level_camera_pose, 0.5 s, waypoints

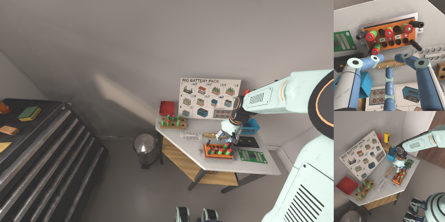R 319 563 330, 0 100 0, -71 0 70, 27, tips 0 -21 146, 19 11 146, -18 11 146. Base. Camera 682, 0 72 69, 100 0 0
R580641333500600500429500570027t500500500i500500500m500500500 B500500500

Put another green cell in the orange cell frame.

R539643354500600500408500539027t500501500
